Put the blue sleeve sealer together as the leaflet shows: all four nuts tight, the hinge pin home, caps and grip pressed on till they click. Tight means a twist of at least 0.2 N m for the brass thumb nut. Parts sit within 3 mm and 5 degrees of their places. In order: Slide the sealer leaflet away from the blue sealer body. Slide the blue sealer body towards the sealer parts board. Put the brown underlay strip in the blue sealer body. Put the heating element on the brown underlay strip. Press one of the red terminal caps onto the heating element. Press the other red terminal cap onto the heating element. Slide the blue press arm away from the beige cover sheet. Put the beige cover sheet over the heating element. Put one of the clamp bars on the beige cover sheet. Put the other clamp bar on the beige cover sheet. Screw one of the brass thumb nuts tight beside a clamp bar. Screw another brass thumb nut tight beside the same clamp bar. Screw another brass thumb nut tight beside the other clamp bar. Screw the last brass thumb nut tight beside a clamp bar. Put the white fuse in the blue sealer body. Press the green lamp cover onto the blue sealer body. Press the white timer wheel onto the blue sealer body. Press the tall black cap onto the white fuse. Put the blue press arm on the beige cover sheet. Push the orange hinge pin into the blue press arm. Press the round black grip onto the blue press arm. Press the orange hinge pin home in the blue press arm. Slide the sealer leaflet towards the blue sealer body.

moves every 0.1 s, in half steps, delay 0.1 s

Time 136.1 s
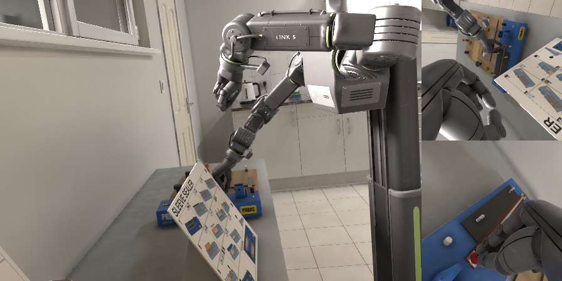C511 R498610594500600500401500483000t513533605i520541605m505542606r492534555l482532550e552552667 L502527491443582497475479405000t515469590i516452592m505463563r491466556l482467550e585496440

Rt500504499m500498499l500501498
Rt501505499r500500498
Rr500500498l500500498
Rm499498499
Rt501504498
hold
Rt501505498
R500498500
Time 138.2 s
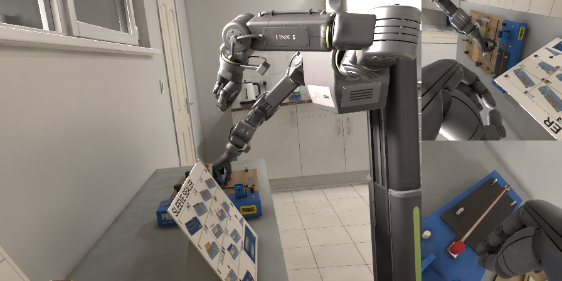C511 R499606602500600500400500494003t513531604i520544606m505547605r492534552l482533548e554549671 L502527491443582497475479405000t515469590i516452592m505463563r491466556l482467550e585496440

R510498600500544500500i500512499r500500502
R509498603500544500500t500496500i500507499l500500501
R509498603500544500500
R509500603502546499500r500499501
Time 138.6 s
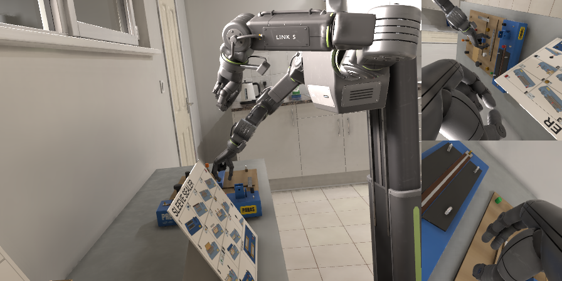C511 R500606619500600499402500520027t512520604i520559606m505559605r492534555l482533550e560544678 L502527491443582497475479405000t515469590i516452592m505463563r491466556l482467550e585496440

R511500602502546499500
R511500602502546499500
R511500602500544500500
R509498603501544502500
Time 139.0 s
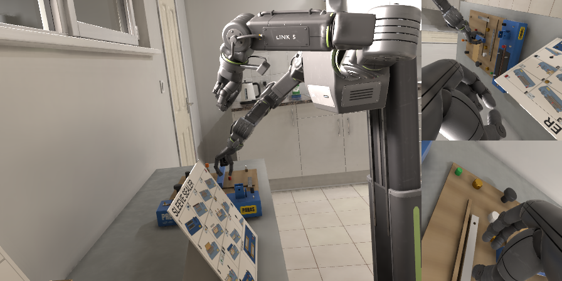C511 R502606637500600500411500546028t512519605i520560605m505559605r492533555l482533550e565539684 L502527491443582497475479405000t515469590i516452592m505463563r491466556l482467550e585496440

R509498603501544502500
R511498602502546499500e514464520
R511498602502546499500
R509498603502546499500
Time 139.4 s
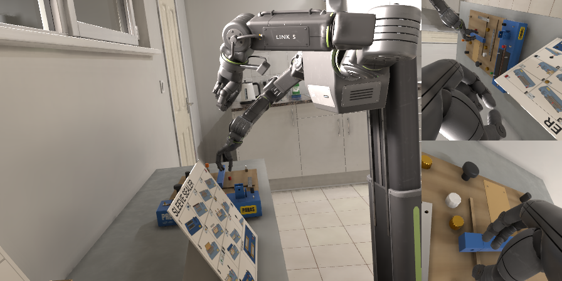C511 R503606655500600500427500568028t512519605i520560605m505559605r492533555l482533550e570533688 L502527491443582497475479405000t515469590i516452592m505463563r491466556l482467550e585496440

R509498603500544500500
R510498600500544500500
R511498602500544500500
R511498602503546501500
